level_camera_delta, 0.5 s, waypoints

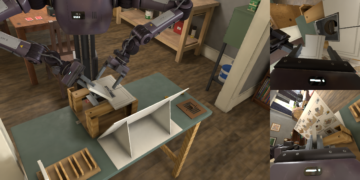R -153 587 738, 85 42 -32, -52 76 -38, 11. L -91 610 810, -52 77 -38, 78 61 16, 90. Base. Camera 846, 5 62 78, 100 -8 0

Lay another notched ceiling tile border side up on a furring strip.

R500500500500500500489 L486519489500500500507 B500500500
